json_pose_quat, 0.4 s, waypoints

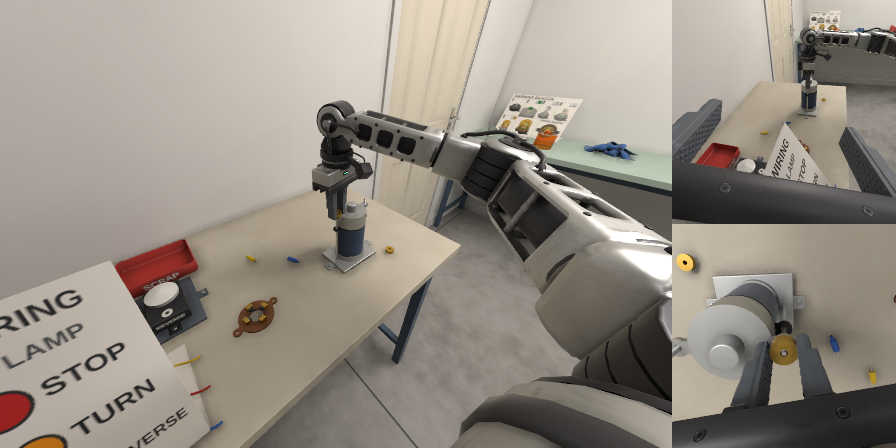R 522 -270 177, 0 0 -100, -38 93 0, 24. L 331 315 444, 46 -87 -18, -87 -40 -29, 110. Base. Head -29 36. Camera 116 -43 476, 71 -39 -59, -49 -87 0
{"right": {"position": [0.522, -0.270, 0.177], "rotation": [0.001, 0.192, -0.981, 0.001], "gripper": 0.024}, "left": {"position": [0.331, 0.315, 0.444], "rotation": [0.247, 0.591, -0.491, 0.590], "gripper": 0.110}, "base": [0.000, 0.000, 0.000], "head": [-0.507, 0.627]}

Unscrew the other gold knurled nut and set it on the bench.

{"right": {"position": [0.523, -0.269, 0.177], "rotation": [-0.002, 0.184, -0.983, -0.002], "gripper": 0.034}}
